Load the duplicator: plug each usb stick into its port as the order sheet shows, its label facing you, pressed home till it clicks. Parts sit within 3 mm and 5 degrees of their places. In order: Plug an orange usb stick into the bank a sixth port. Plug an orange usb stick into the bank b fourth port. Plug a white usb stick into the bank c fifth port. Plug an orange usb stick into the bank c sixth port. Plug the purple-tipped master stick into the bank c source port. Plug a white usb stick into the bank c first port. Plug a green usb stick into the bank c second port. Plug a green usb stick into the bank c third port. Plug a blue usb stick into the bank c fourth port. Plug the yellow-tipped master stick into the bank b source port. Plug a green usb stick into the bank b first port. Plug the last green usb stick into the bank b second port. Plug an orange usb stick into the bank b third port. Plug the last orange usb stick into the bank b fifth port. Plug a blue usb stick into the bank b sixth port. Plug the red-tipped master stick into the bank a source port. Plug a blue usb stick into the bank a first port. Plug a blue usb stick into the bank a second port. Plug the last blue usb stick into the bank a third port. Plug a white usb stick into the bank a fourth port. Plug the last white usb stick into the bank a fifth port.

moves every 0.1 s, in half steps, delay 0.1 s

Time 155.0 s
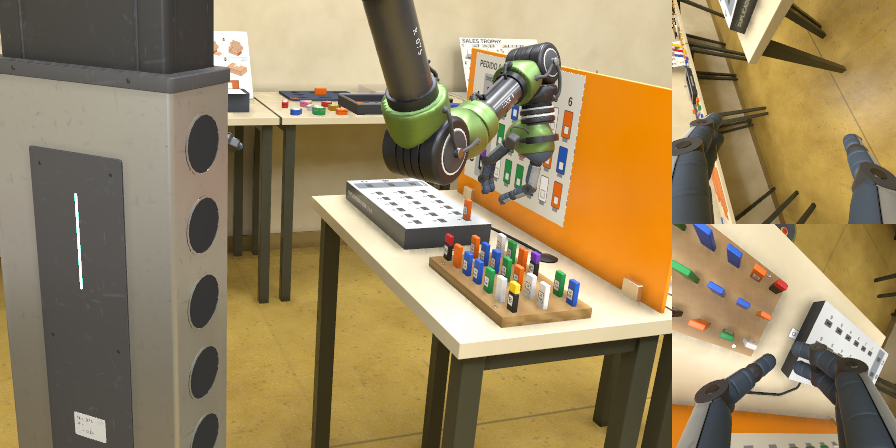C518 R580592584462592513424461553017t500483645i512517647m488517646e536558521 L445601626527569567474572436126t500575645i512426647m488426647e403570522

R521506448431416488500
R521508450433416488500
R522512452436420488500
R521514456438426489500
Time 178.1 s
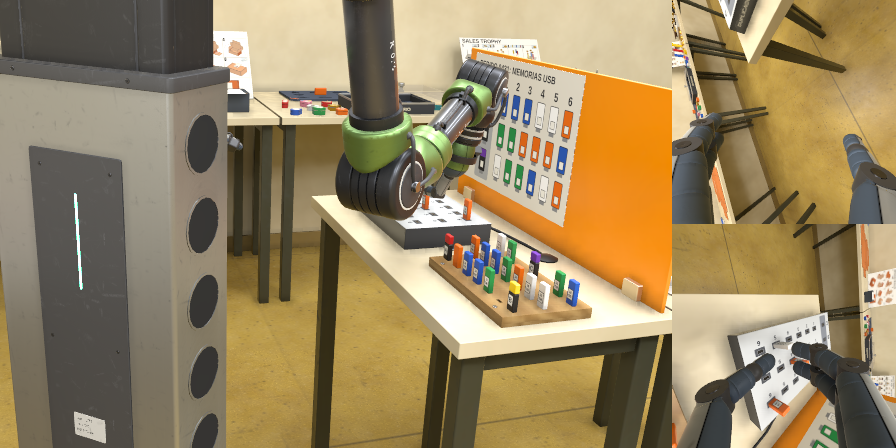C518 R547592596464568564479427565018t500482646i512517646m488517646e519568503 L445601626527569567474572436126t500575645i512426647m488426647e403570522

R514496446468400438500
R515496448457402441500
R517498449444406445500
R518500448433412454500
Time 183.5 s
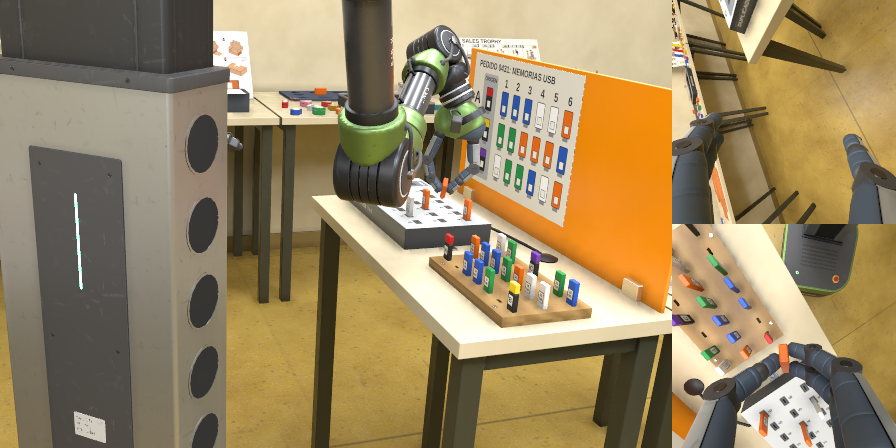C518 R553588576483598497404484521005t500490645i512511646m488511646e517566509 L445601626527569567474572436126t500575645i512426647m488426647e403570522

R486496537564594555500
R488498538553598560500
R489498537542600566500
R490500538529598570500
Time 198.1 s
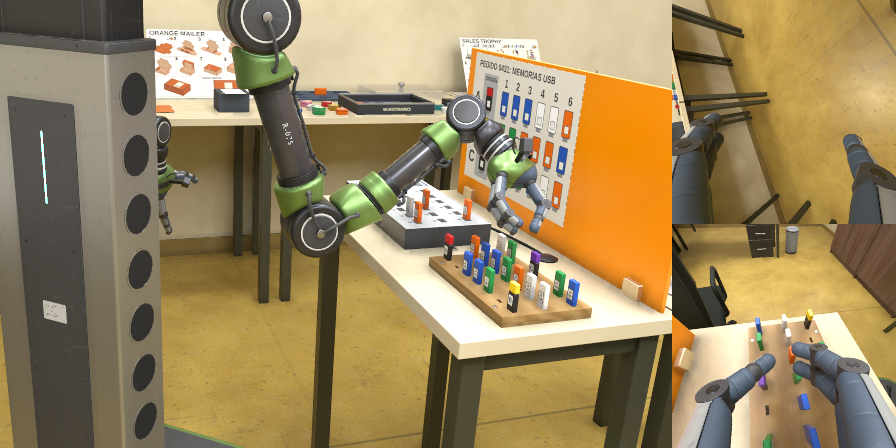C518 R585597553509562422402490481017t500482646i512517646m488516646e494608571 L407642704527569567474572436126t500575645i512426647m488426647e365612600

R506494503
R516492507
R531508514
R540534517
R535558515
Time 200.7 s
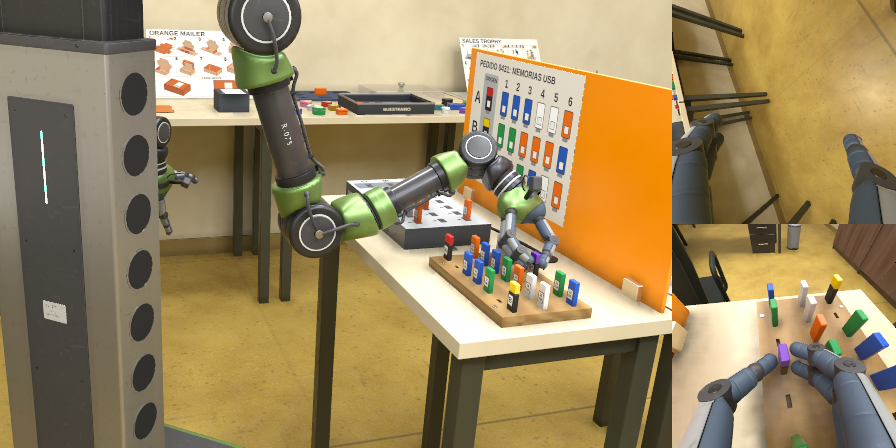C518 R592615556509562422402490481011t500485645i512514647m488513647e493608571 L407643704527569567474572436126t500575645i512426647m488426647e365612600

Rt500503499i500497499m500497499
Rt500505498i500495498m500496498
Rt500508496i500494497m500494497
R499496499
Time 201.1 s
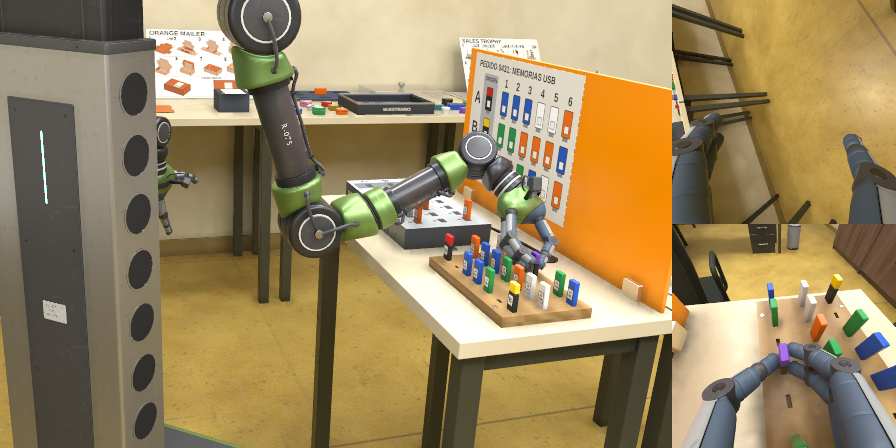C518 R592615556509562422402490481006t500488645i512511647m488510647e493608571 L407643704527569567474572436126t500575645i512426647m488426647e365612600

R499484499t500508497i500494498m500494498
R497468500m500493498
R497446500i500493498
R497428500
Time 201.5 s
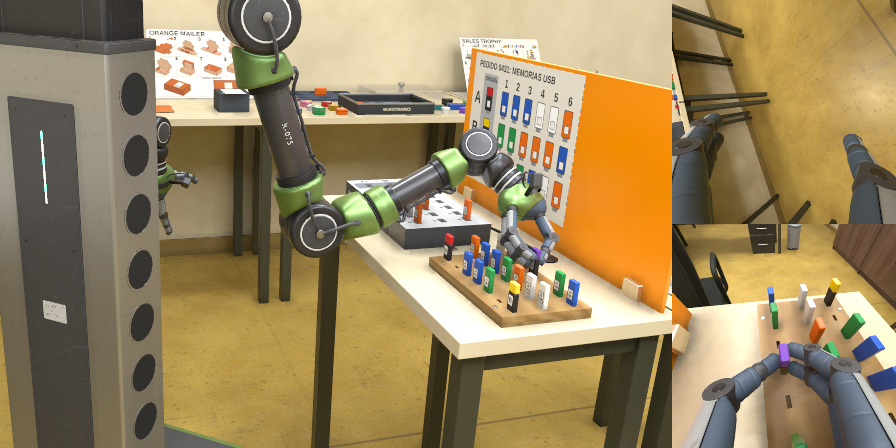C518 R592612556509562422402490481005t500489645i512511646m488510647e494608571 L407643704527569567474572436126t500575645i512426647m488426647e365612600

R497416503
R493414510
R478428537
R458446565
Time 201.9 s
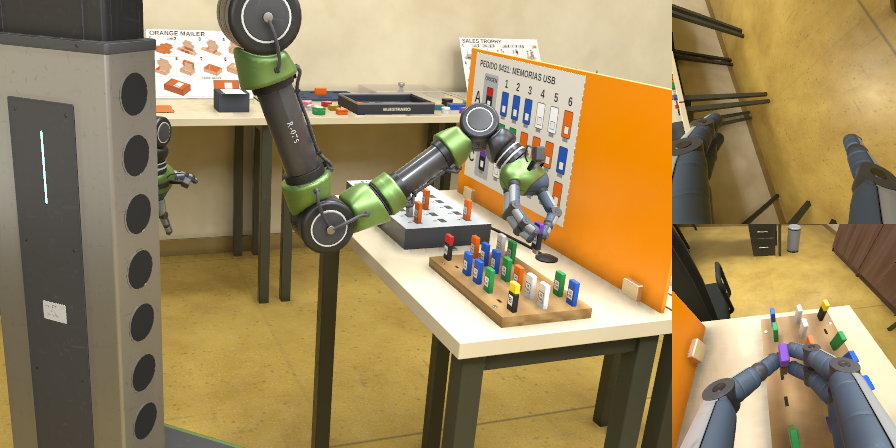C518 R592600557509562422402490481005t500488645i512510647m488510647e498606572 L407643704527569567474572436126t500575645i512426647m488426647e365612600

R443466595
R432478612
R426484621500500500500
R425488625
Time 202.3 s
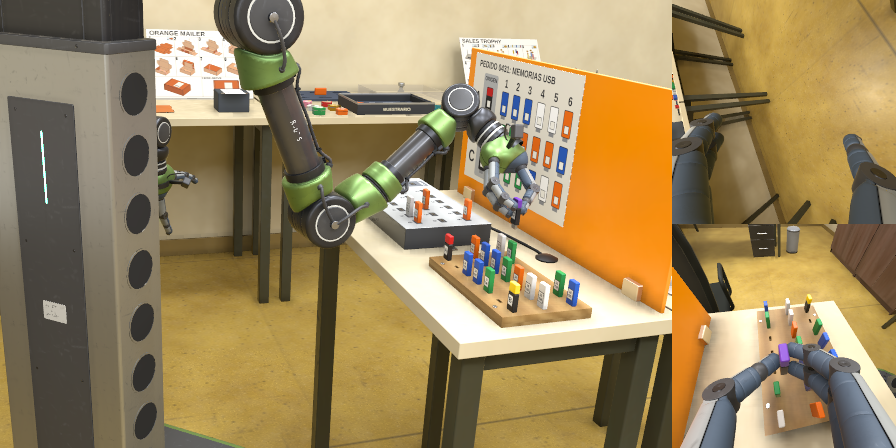C518 R583595572509562422402490481005t500488645i512510647m488510647e498606577 L407643704527569567474572436126t500575645i512426647m488426647e365612600

R423490626
R423490626
R423490626
R425490625
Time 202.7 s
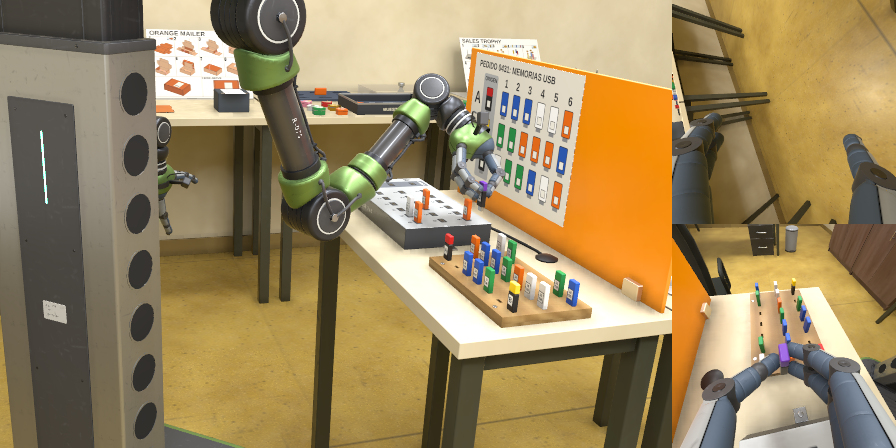C518 R572593592509562422402490480005t500488645i512510647m488510647e495605584 L407643704527569567474572436126t500575645i512426647m488426647e365612600

R425490625
R425490625
R425490628500500500500
R425490628
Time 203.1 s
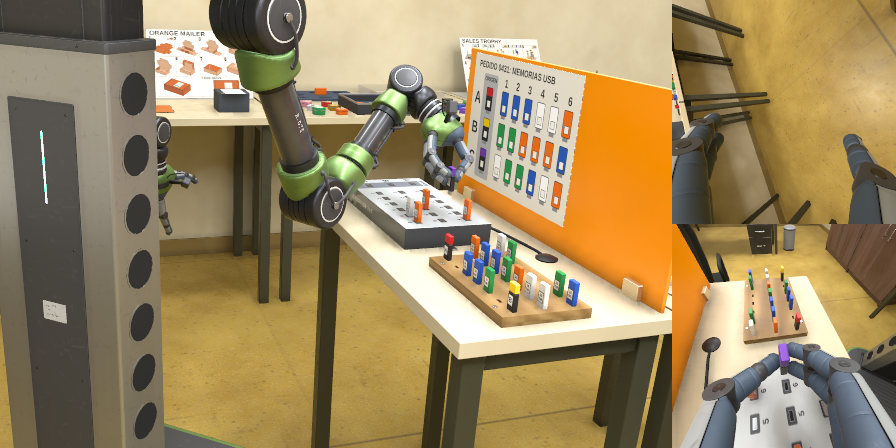C518 R560592612509562422402490481005t500488645i512510647m488510647e494603594 L407643704527569567474572436126t500575645i512426647m488426647e365612600

R423490626
R425490625501500499500
R425490625501496496500
R425490625501492493500
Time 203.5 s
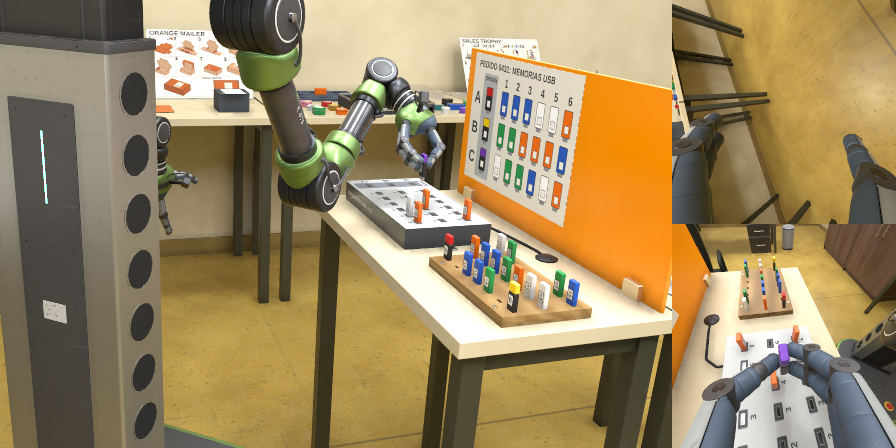C518 R548590633510562422402491480005t500488645i512510647m488510647e492598605 L407643704527569567474572436126t500575645i512426647m488426647e365612600

R422490625503490491500
R422490625503488491500
R423490624503488491500
R426492621503488494500
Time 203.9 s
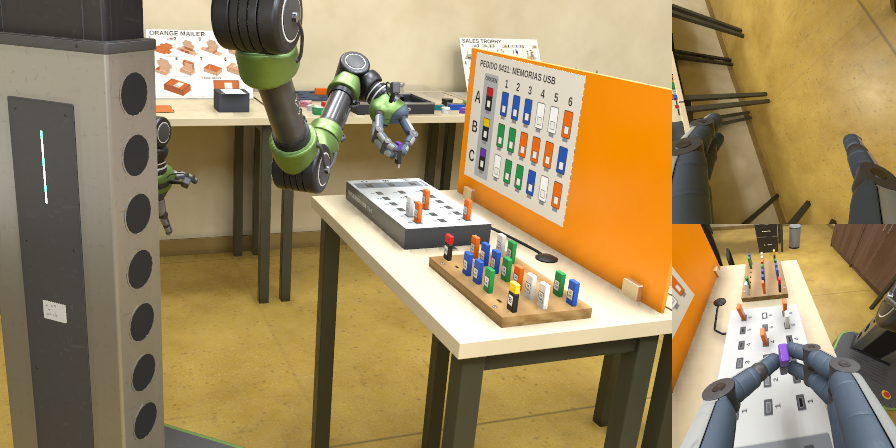C518 R536589653517561423403496475005t500488645i512510647m488510647e487593616 L407643704527569567474572436126t500575645i512426647m488426647e365612600

R430498614
R437508601503494500500
R455532571503500503500
R473554541503504506500
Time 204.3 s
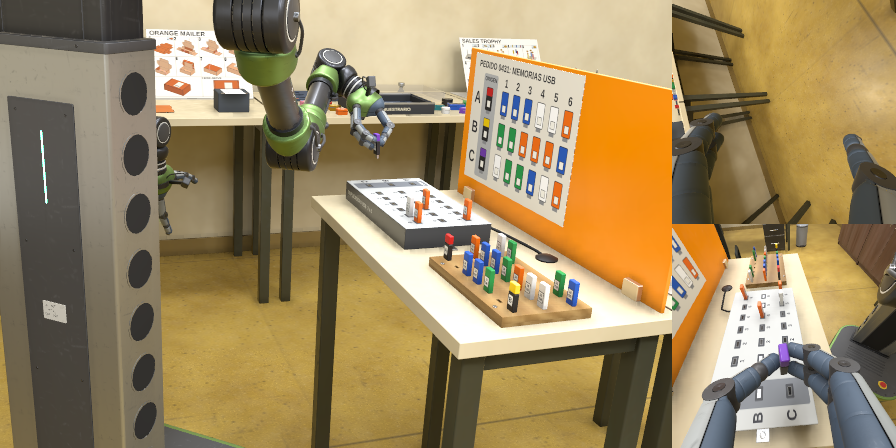C518 R526589671522561424405498470005t500488645i512510647m488510647e482585627 L407643704527569567474572436126t500575645i512426647m488426647e365612600

R489566517500508508500
R497562506500510508500
R500550500500510506500
R501538499501508504500
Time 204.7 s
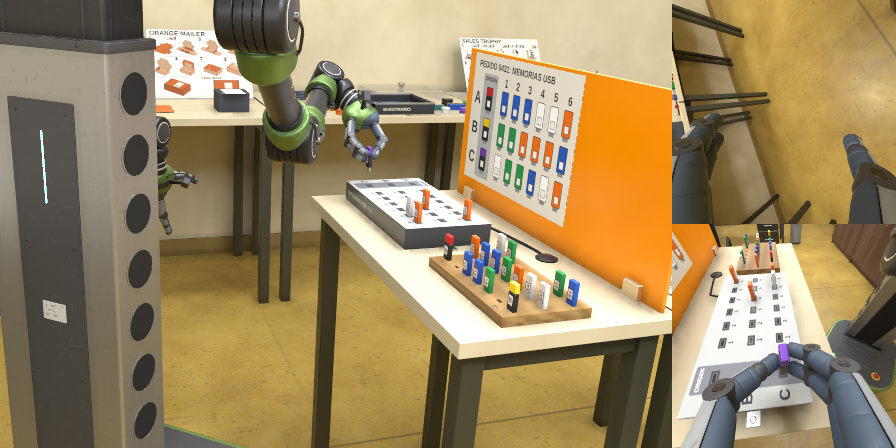C518 R524599675517562423404494474005t500488645i512510647m488510647e481582630 L407643704527569567474572436126t500575645i512426647m488426647e365612600

hold
R500510497
hold
hold
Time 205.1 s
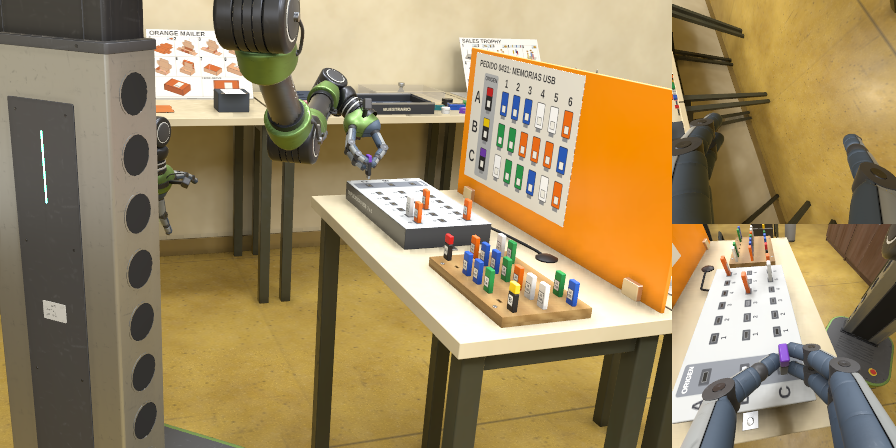C518 R524603675514563423403493477005t500488645i512510647m488510647e482582630 L407643704527569567474572436126t500575645i512426647m488426647e365611600

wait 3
R504506490t500514494i500489495m500489495
R508512483t500522488i500482491m500482491
R508514483t500524486i500480490m500480490
R506512489t500524486i500480490m500480490
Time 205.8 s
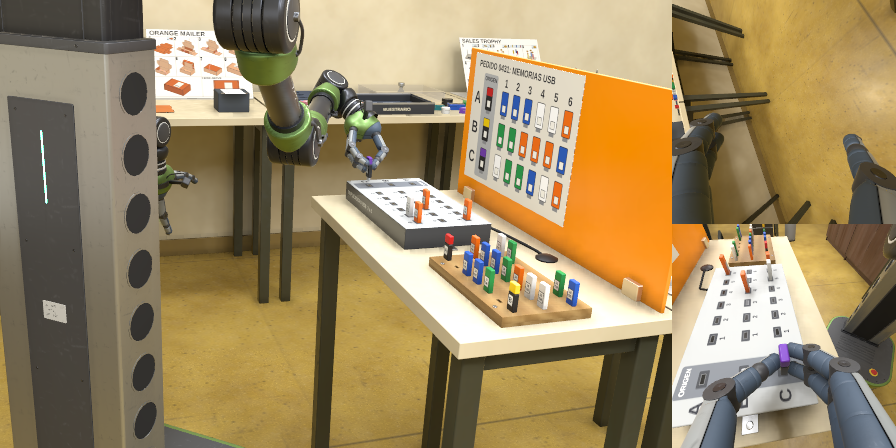C518 R524604674514563423403493477003t500490644i512510646m488510646e482583629 L407643704527569567474572436126t500575645i512426647m488426647e365612600

R501510496
R500510497t500523487
R499512499
R500516497
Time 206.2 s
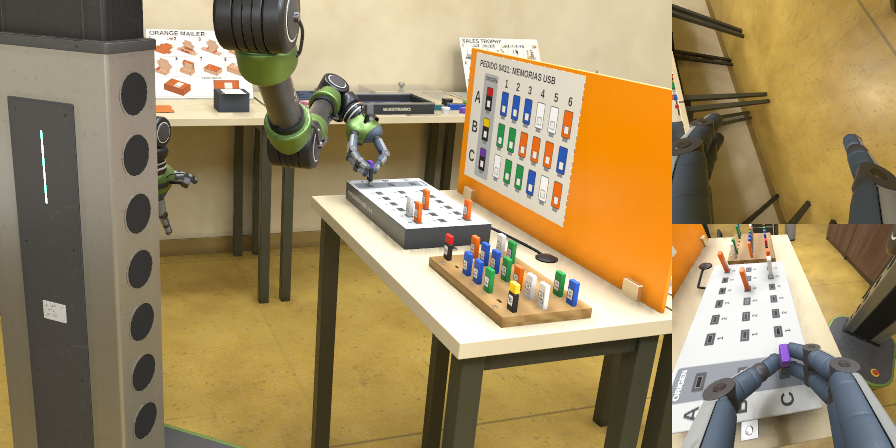C518 R525606673514563423403493477003t500490644i512510646m488510646e483584628 L407643704527569567474572436126t500575645i512426647m488426647e365612600

R500520497
R500524497
R500524497 L500498500
hold
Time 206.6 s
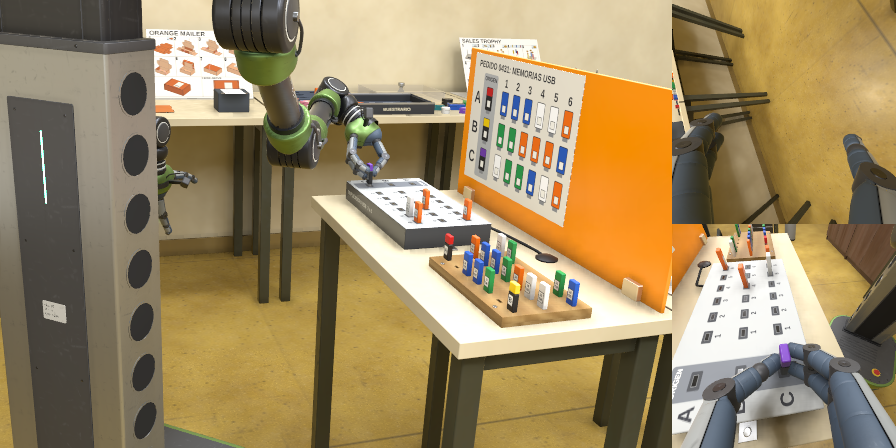C518 R525608673514563423403493477003t500490644i512510646m488510646e483584628 L407643704527569567474572436126t500575645i512426647m488426647e365611600

R501508499
R500496497
R500494497
hold
